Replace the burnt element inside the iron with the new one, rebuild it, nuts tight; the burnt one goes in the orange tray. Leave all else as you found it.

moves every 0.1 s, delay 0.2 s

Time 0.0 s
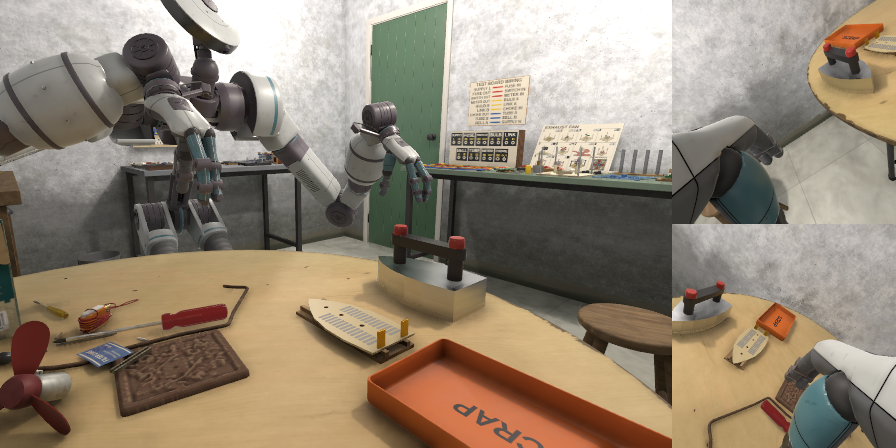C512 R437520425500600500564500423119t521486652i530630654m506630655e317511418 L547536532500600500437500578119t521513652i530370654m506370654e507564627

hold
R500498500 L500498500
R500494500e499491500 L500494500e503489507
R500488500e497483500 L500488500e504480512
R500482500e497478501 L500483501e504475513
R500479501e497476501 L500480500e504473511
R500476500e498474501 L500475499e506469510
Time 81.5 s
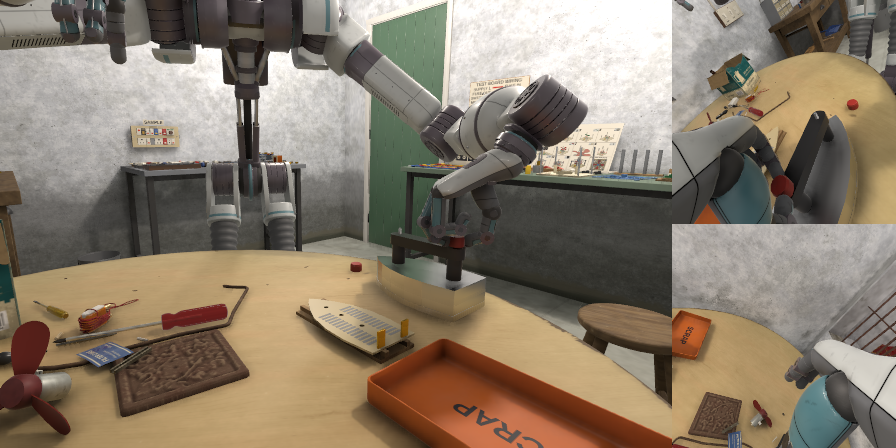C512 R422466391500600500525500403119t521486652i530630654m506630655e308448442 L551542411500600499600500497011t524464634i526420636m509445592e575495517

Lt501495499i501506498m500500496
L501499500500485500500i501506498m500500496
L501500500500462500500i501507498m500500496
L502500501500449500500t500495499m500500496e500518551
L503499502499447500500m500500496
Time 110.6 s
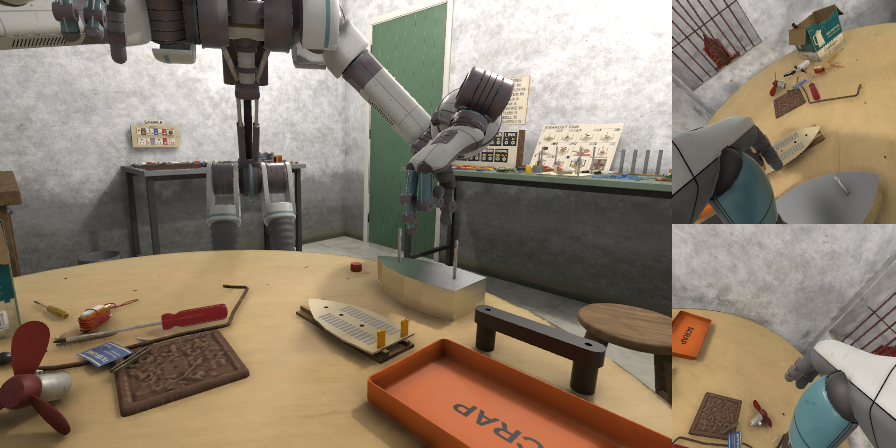C512 R422466391500600500525500403119t521486652i530630654m506630655e308448442 L542533423500600499576500565054t521492653i521391655m509445593e574504546

Lt500503500i501497500m499500505
Lt500509501i503490501m499498525
Lt500516500i506487500m497473550
Lt500518499i507487500m497434554
Lt500513498i505489498m498436535
Lm500453512
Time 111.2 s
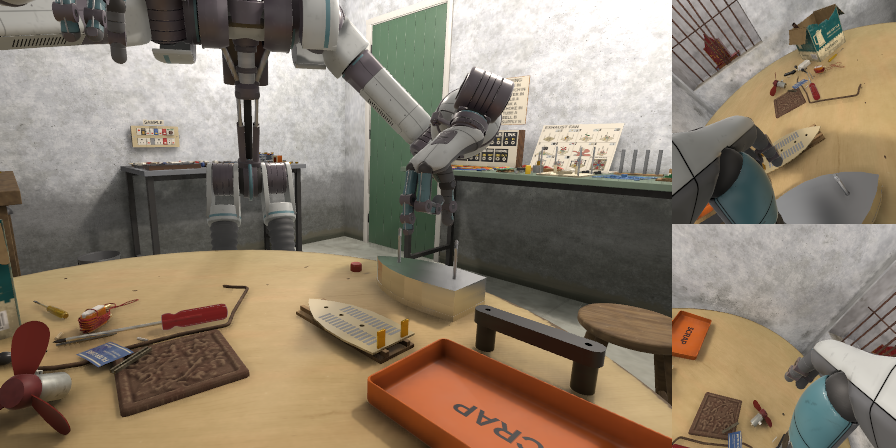C512 R422466391500600500525500403119t521486652i530630654m506630655e308448442 L542533423500600500576500565069t521501654i524382656m507442620e574504546

Li501496499m501478500
hold
hold
hold
L500508500t500498500i500502500m500501500
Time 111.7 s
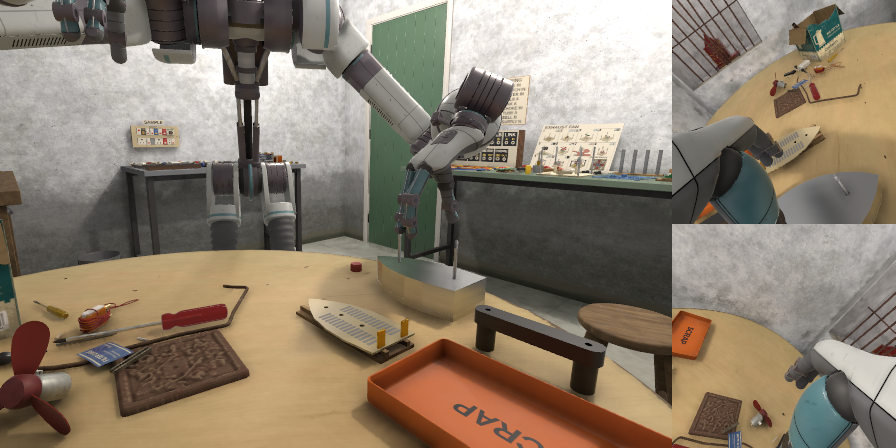C512 R422466391500600500525500403119t521486652i530630654m506630655e308448442 L542533423500600500576500565119t521514652i530370653m506371655e574504546

L500517500t500499500i500501500m500501500
L500528500
L500534500500501500500i500499500e489510504
L500538501e488511504
L500536501t500493501i500506501m500502500e489510504
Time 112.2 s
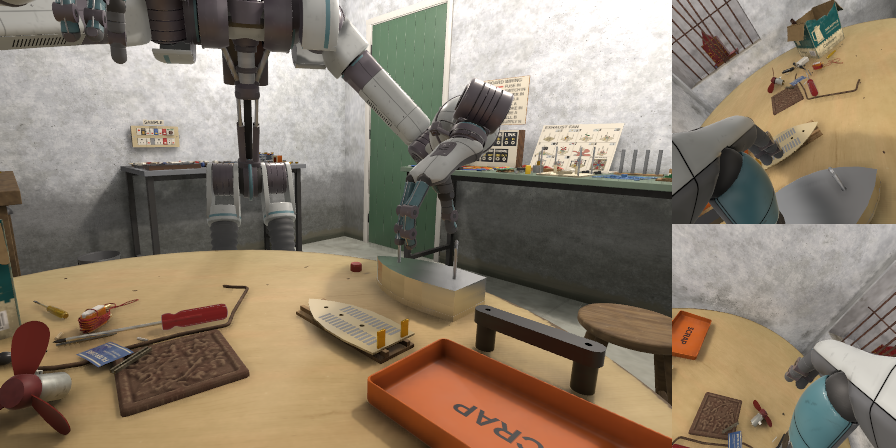C512 R422466391500600500525500403119t521486652i530630654m506630655e308448442 L542540423500600500576500565119t521513652i530371654m506371654e572506547

L500528501t500490501i500508501m500506500
L500518500t500491501
L500509500i500505500m500506501
Lt500499500i501500500m500506500
hold
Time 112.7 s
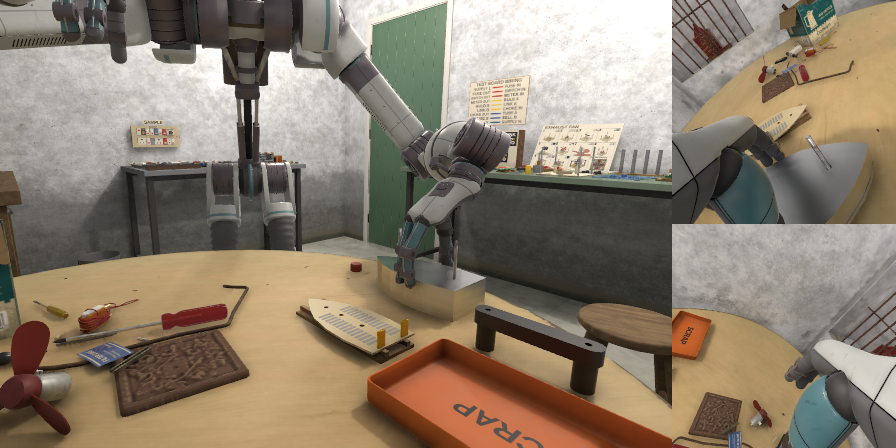C512 R422466391500600500525500403119t521486652i530630654m506630655e308448442 L542556423500600500577500564108t521505653i530378655m506376654e567510549

Lt500492502i500504501m500501500
Lt500481502i499511501m500503500
Lt501472502i499516502m500506501
Lt501471502i499517502m500508501
Lt501472501m500509500
L500499499t501473501m500509500
L500491499
L500480499i500517502
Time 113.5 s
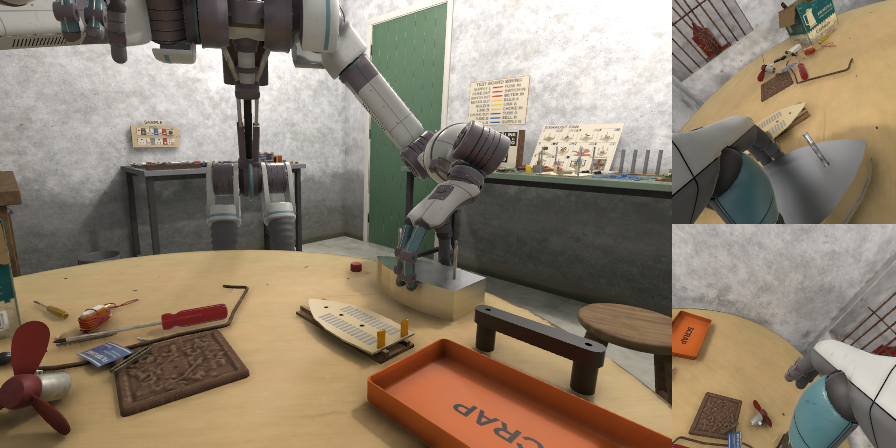C512 R422466391500600500525500403119t521486652i530630654m506630655e308448442 L542557423500600500577500564104t521503653i530380655m506378655e567510549

L500470500
L499465500
L499462499
L500461499
L500462499
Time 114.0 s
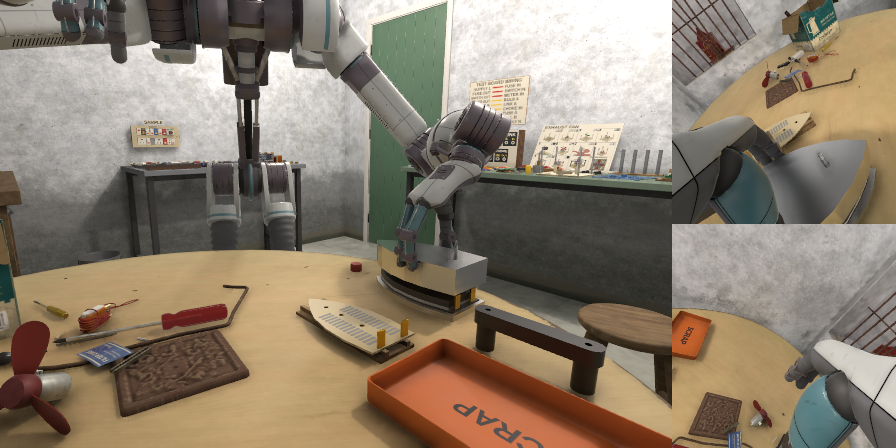C512 R422466391500600500525500403119t521486652i530630654m506630655e308448442 L542546423500600500577500564104t521503653i530380655m506378655e570507548

L499463500
L495465502e506494493
L488470505
L472482511
L459493516
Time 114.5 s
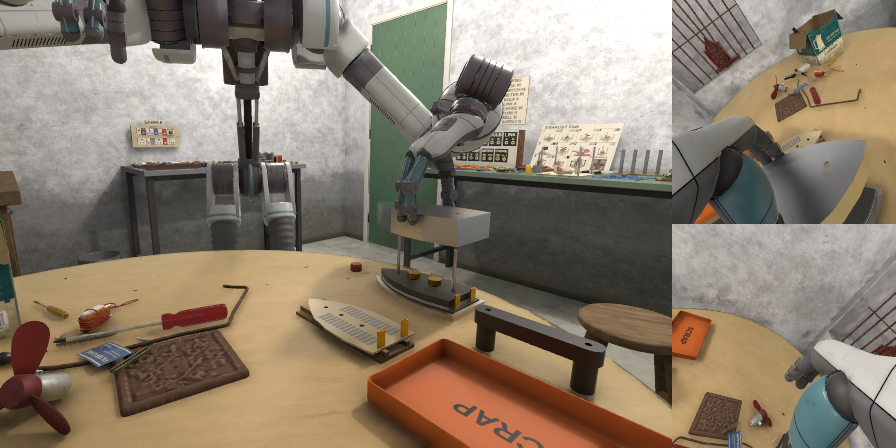C512 R422466391500600500525500403119t521486652i530630654m506630655e308448442 L541526424500600499577500564104t521503653i530379655m506378654e575502545

L453499520
L453498520
L452499520e486513505
L452500519e484515503
L452501520e484514503
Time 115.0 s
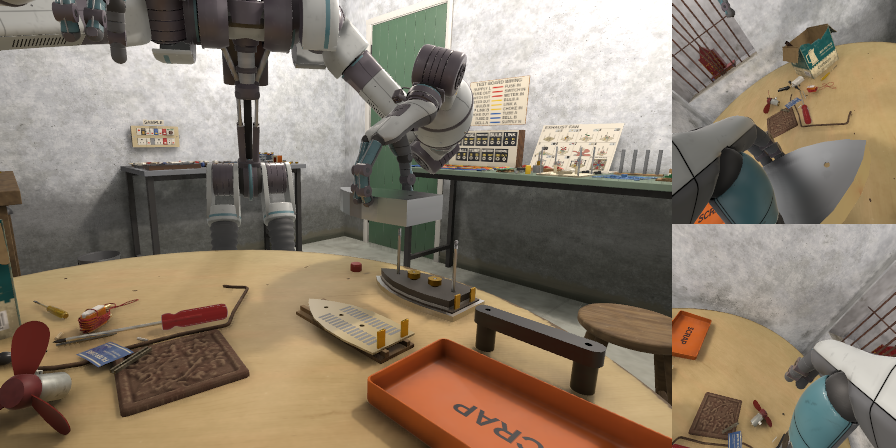C512 R422466391500600500525500403119t521486652i530630654m506630655e308448442 L520521433501600500577500564104t521503653i530379655m506378654e572506548

L453502520e483514502
L454508519501501501500e481515504
L456516518e479516507
L462525515e479516513
L469536514e480515519
